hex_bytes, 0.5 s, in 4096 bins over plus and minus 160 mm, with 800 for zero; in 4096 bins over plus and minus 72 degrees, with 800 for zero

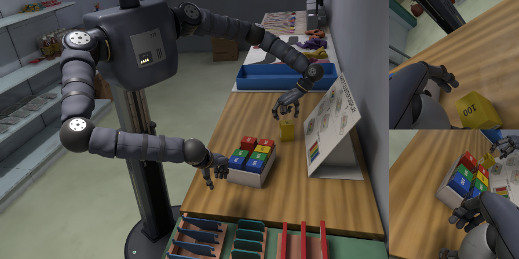R -13 694 867, 8 100 1, 45 -5 89, 39, tips 15 19 124, 21 74 125, 4 74 125, -12 74 122, -21 38 54. L 324 701 1275, 0 100 0, 100 0 -3, 64, tips 15 -7 125, 24 -86 125, 7 -86 125, -10 -40 66, -21 -39 60. Base. Camera 825, -6 49 87, 99 12 0

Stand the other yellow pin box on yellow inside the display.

80080080080080080097180080080080080080080080080080080080080080080083482688E8097FB7F54D08028118008007DC8008007DB801800800800800800800800800800
